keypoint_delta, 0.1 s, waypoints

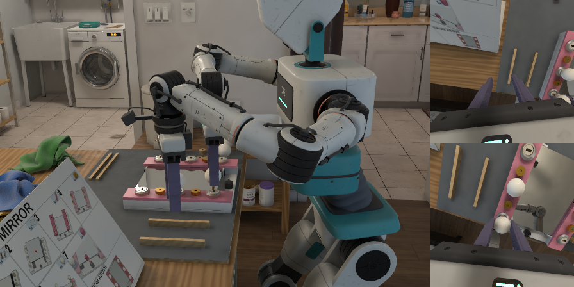R -16 546 1206, 0 100 0, -10 0 100, 43. L -104 496 977, 0 100 0, -20 0 98, 54. Base. Camera 651, -1 35 94, 100 2 0

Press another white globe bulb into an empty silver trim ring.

R500499501498499507500500490 L500500500500501500500501500 B500500500
